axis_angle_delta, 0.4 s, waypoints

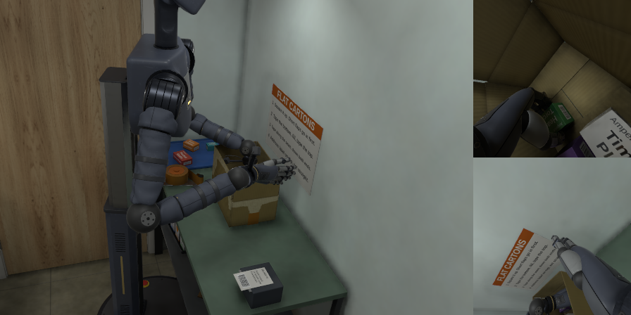R 410 -48 383, 3 100 -4, 95 -4 -32, 30, tips 56 104 74, 27 143 97, 4 154 102, -18 145 98, -40 125 83. L 398 216 37, 11 35 -93, -28 91 31, 49, tips 16 -15 125, 21 -79 125, 4 -78 126, -12 -75 122, -28 -73 109. Base. Camera 224 -1395 1153, 5 87 -50, 100 -1 8

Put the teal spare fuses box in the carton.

right position: 0.0 0.0 0.0; thumb: 0.1 0.0 0.0; index: 0.0 0.0 0.0; middle: 0.0 0.0 0.0; ring: 0.0 0.0 0.0; little: 0.0 0.0 0.0
left position: 0.0 0.0 0.0; gripper: 5.9; thumb: 0.0 0.5 0.0; index: 0.0 -0.4 0.0; middle: 0.0 -0.6 0.0; ring: 0.0 -0.9 0.0; little: 0.0 -1.2 0.0
base: 0.0 0.0 0.0
